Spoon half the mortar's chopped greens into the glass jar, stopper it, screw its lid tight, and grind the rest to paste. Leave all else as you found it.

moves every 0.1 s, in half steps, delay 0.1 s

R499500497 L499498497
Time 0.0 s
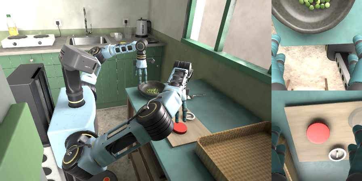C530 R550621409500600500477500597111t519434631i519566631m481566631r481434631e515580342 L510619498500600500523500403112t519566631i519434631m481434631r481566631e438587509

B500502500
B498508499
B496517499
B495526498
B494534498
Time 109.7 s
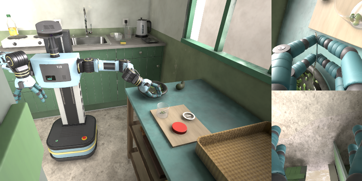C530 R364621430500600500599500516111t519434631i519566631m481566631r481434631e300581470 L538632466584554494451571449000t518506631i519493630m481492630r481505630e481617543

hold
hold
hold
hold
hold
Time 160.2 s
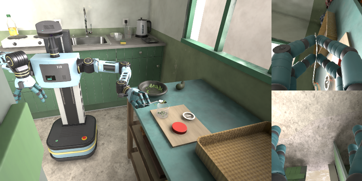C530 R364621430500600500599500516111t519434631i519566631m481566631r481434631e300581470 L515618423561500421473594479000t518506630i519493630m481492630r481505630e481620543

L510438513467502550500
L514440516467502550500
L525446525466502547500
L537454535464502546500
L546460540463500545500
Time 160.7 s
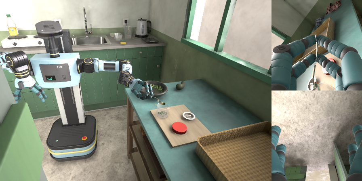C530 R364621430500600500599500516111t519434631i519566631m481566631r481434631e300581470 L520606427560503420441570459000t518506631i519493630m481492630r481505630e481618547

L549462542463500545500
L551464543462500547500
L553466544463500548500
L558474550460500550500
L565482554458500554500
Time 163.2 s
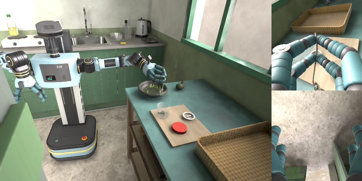C530 R364621430500600500599500516111t519434631i519566631m481566631r481434631e300581470 L541600457574530440433535435000t518506631i519493630m481492630r481505630e480612558

L519548580557466507500
L519550580557466507500
L519550580557466507500
L519552580558466505500
L517556572555466506500
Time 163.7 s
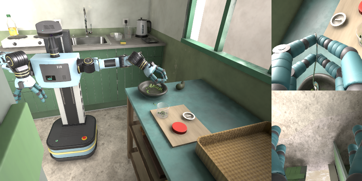C530 R364621430500600500599500516111t519434631i519566631m481566631r481434631e300581470 L546612475582552476446559440000t518506630i519493630m481492630r481505630e480613555

L511570554545472504500
L502584534531480503500
L497582517
L496568510
L503548511503498499500
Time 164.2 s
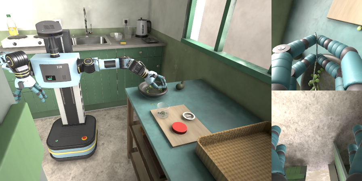C530 R364621430500600500599500516111t519434631i519566631m481566631r481434631e300581470 L547628482583556499452571448000t518506630i519493630m481492630r481505630e480614555

L510530518504498498500
L517518527504500498500e501500514
L518510532507500497500
L517506529507500497500
L511504523508500495500
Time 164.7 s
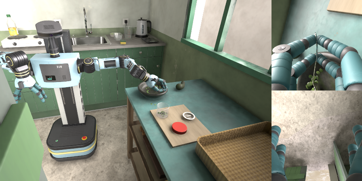C530 R364621430500600500599500516111t519434631i519566631m481566631r481434631e300581470 L551633487584554502454574451000t518506630i519493630m481492630r481505630e480613559

L510504518508500495500
L507504516509500494500
L502504508517500487500
L495506497526500481500
L490502489534500476500
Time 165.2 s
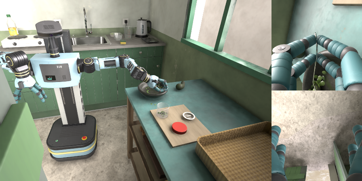C530 R364621430500600500599500516111t519434631i519566631m481566631r481434631e300581470 L552634489588547507459581458000t518506630i519493630m481492630r481505630e480613559

L488498485537500474500
L484488483541500471500
L480480479542500470500
L480474476542500470500
L478474475543500468500
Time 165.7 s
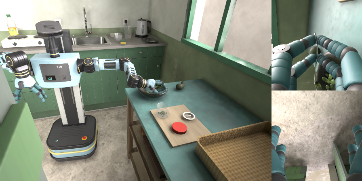C530 R364621430500600500599500516111t519434631i519566631m481566631r481434631e300581470 L549631485596522518480597488000t518506630i519493630m481493630r481506631e481617551

L480480479543500468500
L483486482543498468500
L486490484542498470500
L488492485541500471500
L490494489529500480500
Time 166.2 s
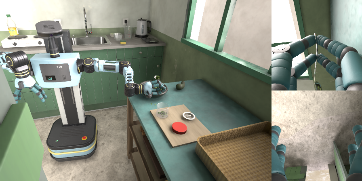C530 R364621430500600500599500516111t519434631i519566631m481566631r481434631e300581470 L546628481598497521500599516000t518506630i519493630m481493630r481506631e481622545

hold
hold
L498498503501500498500
hold
hold
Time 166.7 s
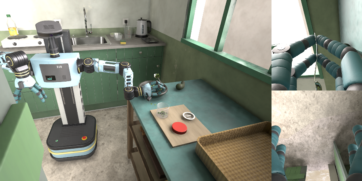C530 R364621430500600500599500516111t519434631i519566631m481566631r481434631e300581470 L546628481597491521505597523000t518506630i519493630m481493630r481506631e481622544

hold
L481494474500516500500
L465492446499532502500
L452490426499542502500
L448488421499546502500
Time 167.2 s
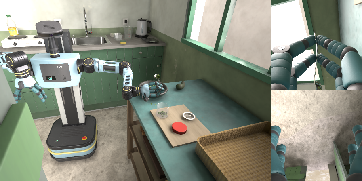C530 R364621430500600500599500516111t519434631i519566631m481566631r481434631e300581470 L541627471600491504508597521000t518506630i519493630m481493630r481506631e481622545

L447490418499546502500
L449490419499548502500
L449494419499548502500
L449496419499548502500
L449502419499548502500
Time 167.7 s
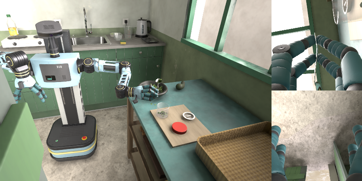C530 R364621430500600500599500516111t519434631i519566631m481566631r481434631e300581470 L530626453595493470513598517000t518506630i519493630m481493630r481506631e481622545

L450506417501548503500
L450510417502550501500
L448514416500550500500
L449518419499550502500
L450520417499548502500t500485492i500527483r500472482
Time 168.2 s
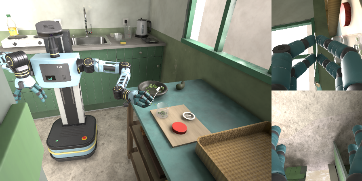C530 R364621430500600500599500516111t519434631i519566631m481566631r481434631e300581470 L519629434579494439516598511000t518506630i519493630m481493630r481506631e481623544

L450520420501548503500
L456514426498546503500
L471492452490534517500
L488470478478520531500
L501450498471510543500
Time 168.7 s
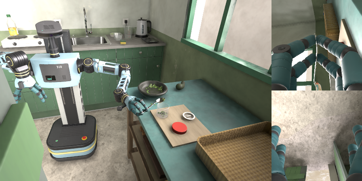C530 R364621430500600500599500516111t519434631i519566631m481566631r481434631e300581470 L513629422563496422506600500000t519506630i519493630m481493630r481506631e481625541

L506440509468506548500
L509438512467504550500
L510438513467504550500
L510436513468504548500
L510436513468504548500
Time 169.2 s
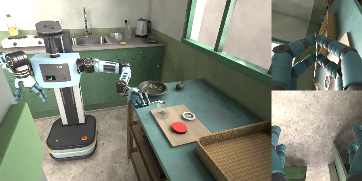C530 R364621430500600500599500516111t519434631i519566631m481566631r481434631e300581470 L515617424561500421469592477000t519506630i519493630m481493630r481506631e481621544

L510438513468502548500
L514440516467502550500
L525446525465502549500
L538454533464502546500
L546458540464500546500
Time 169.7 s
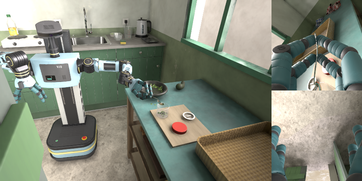C530 R364621430500600500599500516111t519434631i519566631m481566631r481434631e300581470 L520606428559502420441570458000t519506630i519493630m481493630r481506631e481618547

L549462542464500546500
L549464542462500547500
L553468544462500547500
L558476550460500550500
L564484556458500554500e496488533
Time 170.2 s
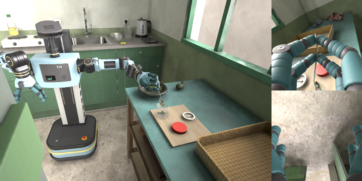C530 R364621430500600500599500516111t519434631i519566631m481566631r481434631e300581470 L532600436559501419423531444000t518506630i519493630m481493630r481506630e481614554

L569490559457500555500e497492528
L568492558458500554500e496496526
L548494541470498538500
L523496524
hold
